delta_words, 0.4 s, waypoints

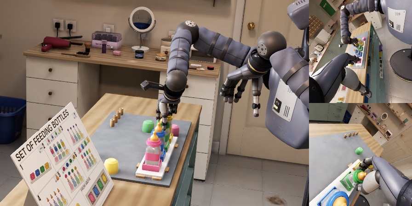R 76 662 1758, -1 100 0, -13 0 99, 42, tips 13 18 124, 24 73 125, 6 76 126, -10 43 56, -22 41 51. L 284 442 1361, 0 100 0, 36 0 -93, 96, tips 15 12 123, 21 -106 124, 4 -106 125, -13 -107 122, -28 -104 102. Camera 784, 2 32 95, 100 -7 0

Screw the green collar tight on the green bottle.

R right 1 away 1 ccw 14 close 15t508517497i498492498m499491497r500499500l500500500 L right 0
